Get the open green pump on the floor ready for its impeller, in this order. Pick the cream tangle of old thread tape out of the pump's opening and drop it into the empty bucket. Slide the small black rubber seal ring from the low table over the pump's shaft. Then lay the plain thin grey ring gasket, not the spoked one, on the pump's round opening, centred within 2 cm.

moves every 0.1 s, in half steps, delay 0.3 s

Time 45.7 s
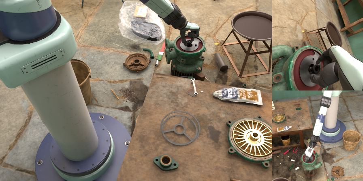C550 R551716510514598484576500565019t515523624i515571625m507544569r490542560l478540555e475594458

Rm500500501
R500498500r500499501l500500501
R500490500r500499501
R497480499t500493500i500506500
R483468490501500502500t500481500i500518500l500501501
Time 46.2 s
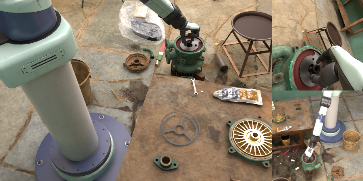C550 R551716510514598484576500565020t515522624i515572625m506543573r490541565l479539558e475593458

R467460474502500503500t500471500i500529500
R456464457505500507500t500474499i500526499
R450472449506500505500t500483498i500516498
R457484455506500505500
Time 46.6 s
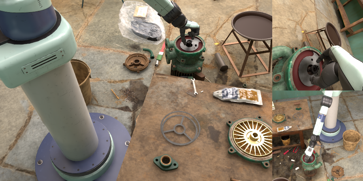C550 R550713510514598484576500566031t515515624i515579625m506544574r490540566l479539559e473589462

R470490470
R484496484
hold
hold
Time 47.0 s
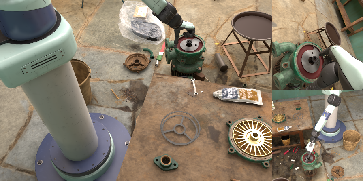C550 R542708502511599488575500566070t515489623i515605624m506544574r490540566l479539560e458583475

hold
hold
hold
hold
hold
